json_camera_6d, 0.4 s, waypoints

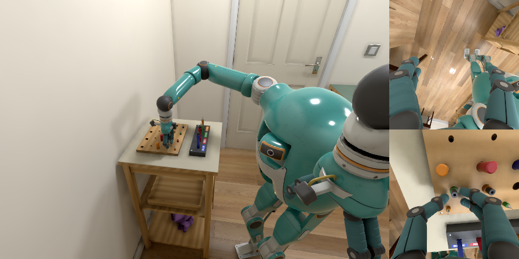R -135 72 1033, -1 80 60, 16 -59 79, 20, tips 0 -19 146, 12 18 147, -12 20 147. L 206 163 333, 1 83 56, -26 -53 80, 126, tips 0 75 145, 12 -74 147, -12 -74 147. Base. Camera 1525, -1 -83 -55
{"right": {"position": [-0.135, 0.072, 1.033], "rotation": [-0.988, -0.104, 0.117, 0.155, -0.594, 0.789], "gripper": 0.020, "thumb": [0.000, -0.019, 0.146], "index": [0.012, 0.018, 0.147], "middle": [-0.012, 0.020, 0.147]}, "left": {"position": [0.206, 0.163, 0.333], "rotation": [-0.966, 0.149, -0.210, -0.257, -0.535, 0.805], "gripper": 0.126, "thumb": [0.000, 0.075, 0.145], "index": [0.012, -0.074, 0.147], "middle": [-0.012, -0.074, 0.147]}, "base": [0.000, 0.000, 0.000]}

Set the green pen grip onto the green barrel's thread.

{"right": {"position": [-0.135, 0.074, 1.034], "rotation": [-0.988, -0.104, 0.116, 0.155, -0.593, 0.790], "gripper": 0.003, "thumb": [0.000, -0.009, 0.146], "index": [0.012, 0.009, 0.147], "middle": [-0.012, 0.012, 0.147]}, "left": {"position": [0.206, 0.163, 0.333], "rotation": [-0.966, 0.149, -0.210, -0.257, -0.535, 0.805], "gripper": 0.126, "thumb": [0.000, 0.075, 0.145], "index": [0.012, -0.074, 0.147], "middle": [-0.012, -0.074, 0.147]}, "base": [0.000, 0.000, 0.000]}
